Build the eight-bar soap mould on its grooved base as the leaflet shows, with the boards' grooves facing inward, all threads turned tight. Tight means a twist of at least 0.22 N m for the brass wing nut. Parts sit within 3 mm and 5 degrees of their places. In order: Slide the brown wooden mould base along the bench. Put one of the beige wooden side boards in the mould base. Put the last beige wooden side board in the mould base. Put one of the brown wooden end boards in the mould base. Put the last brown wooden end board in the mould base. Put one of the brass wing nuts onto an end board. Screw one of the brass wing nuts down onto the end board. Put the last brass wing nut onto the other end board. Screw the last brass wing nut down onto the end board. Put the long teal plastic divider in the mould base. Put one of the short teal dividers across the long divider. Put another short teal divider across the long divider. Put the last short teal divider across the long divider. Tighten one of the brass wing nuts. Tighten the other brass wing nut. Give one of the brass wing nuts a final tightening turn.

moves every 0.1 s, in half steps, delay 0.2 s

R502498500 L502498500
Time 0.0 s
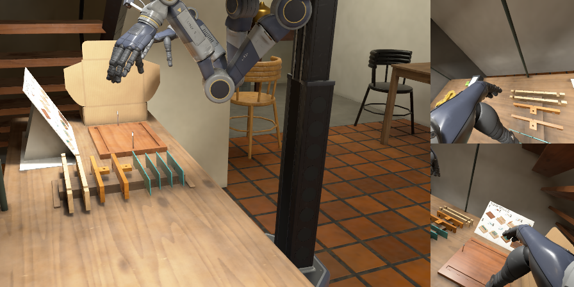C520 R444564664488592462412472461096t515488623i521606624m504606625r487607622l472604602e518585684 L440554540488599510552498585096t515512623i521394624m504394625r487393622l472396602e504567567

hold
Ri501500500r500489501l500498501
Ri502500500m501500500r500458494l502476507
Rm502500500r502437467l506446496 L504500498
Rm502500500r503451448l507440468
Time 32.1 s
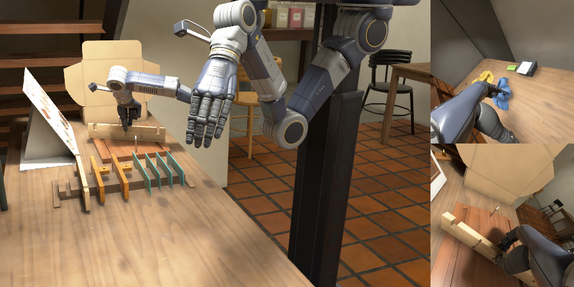C520 R418624635500600500511500599006t516537624i523558625m508558625r490541558l480538554e493587611 L494563448485599504518498598096t515512623i521394624m504394625r487393622l472396602e544576497

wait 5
R500476500500496500500
R498454499499490502500e494496511
R493444496501476503500e501500514
R490446493502460501500
R487446491502450501500
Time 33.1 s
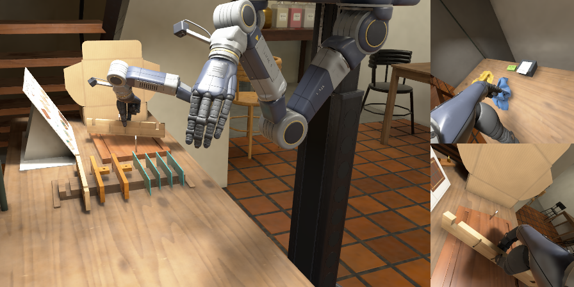C520 R417618635500600500505500600006t516537624i523558625m508558625r490541558l480538554e492587612 L494563448485599504518498598096t515512623i521394624m504394625r487393622l472396602e544576497

R484444491502446501500
R484444491502444501500
R484446491501444503500
R484454491501444503500
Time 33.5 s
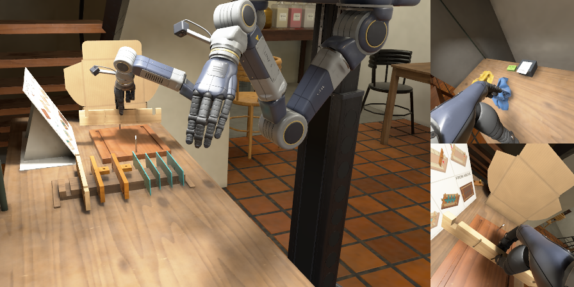C520 R414606633499600501467499594006t516537624i523558625m508558625r490541558l480538554e494587614 L494563448485599504518498598096t515512623i521394624m504394625r487393622l472396602e543576496

R484462491502444501500
R483472493502444501500e505496521
R483482493499444502500
R484494491499444502500
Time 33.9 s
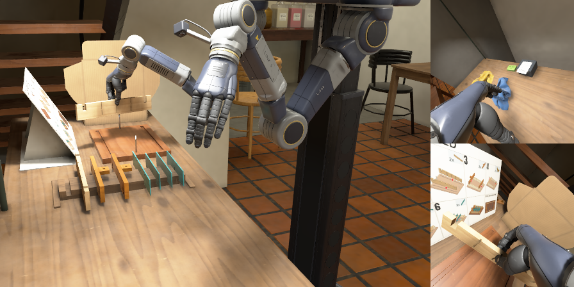C520 R409597631498600501431498572006t516537624i523558625m508558625r490541558l480538554e496587617 L494563448485599504518498598096t515512623i521394624m504394625r487393622l472396602e543576496

R484504491502444501500
R484516491502444501500
R484524491500444500500
R484534491500444500500
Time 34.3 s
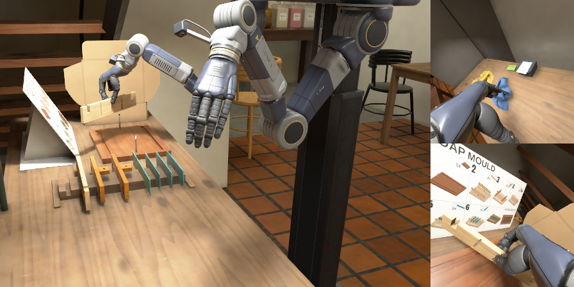C520 R405597630498600501407498537006t516537624i523558625m508558625r490541558l480538554e497587621 L494563448485599504518498598096t515512623i521394624m504394625r487393622l472396602e543576496

R483540493502444501500
R483544493502444501500
R486544492500444500500e489488524
R488540493500452500500e488486523
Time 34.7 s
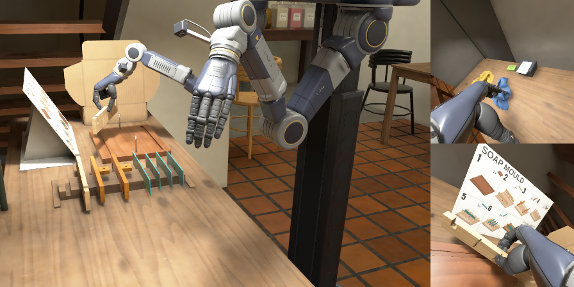C520 R401605628498600501400498495006t516537624i523558625m508558625r490541558l480538554e498587623 L494563448485599504518498598096t515512623i521394624m504394625r487393622l472396602e543576496

R491536495499462502500
R496538495500476500500
R499536497500488500500
R502522496
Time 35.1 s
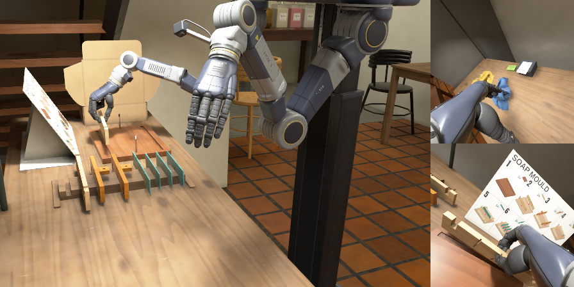C520 R398615627498600500407498463006t516537624i523558625m508558625r490541558l480538554e496584628 L494563448485599504518498598096t515512623i521394624m504394625r487393622l472396602e543576496

hold
hold
hold
R503504499501500503500
R503512499501498503500
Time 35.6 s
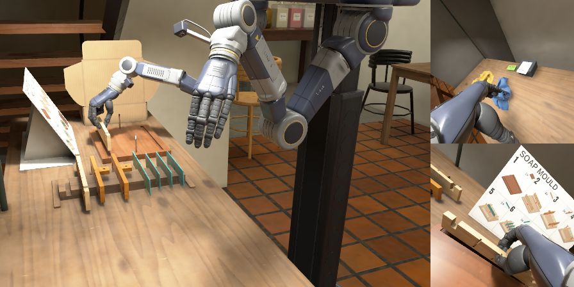C520 R397619626498600500409498460006t516537624i523558625m508558625r490541558l480538554e495584627 L494563448485599504518498598096t515512623i521394624m504394625r487393622l472396602e543576496

R503516499
R502514501
R503512499
R503508499
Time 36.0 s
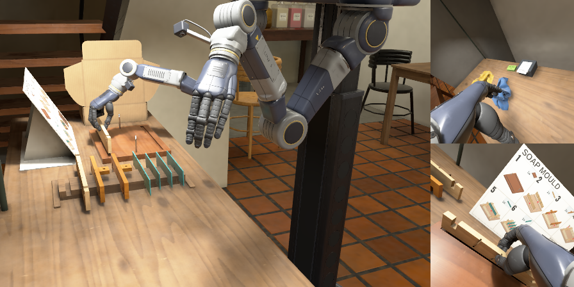C520 R397622626497600500409497459006t516537624i523558625m508558625r490541558l480538554e496585627 L494563448485599504518498598096t515512623i521394624m504394625r487393622l472396602e543576496

R503506499
R503506499
hold
hold
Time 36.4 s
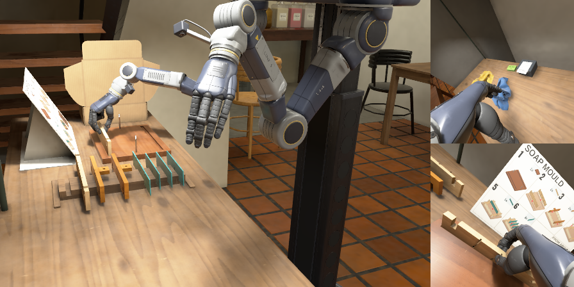C520 R397624626497600500409497459006t516537624i523558625m508558625r490541558l480538554e496585626 L494563448485599504518498598096t515512623i521394624m504394625r487393622l472396602e543576496

hold
R502498501
R503496499
hold
R504496497
hold
R501498498
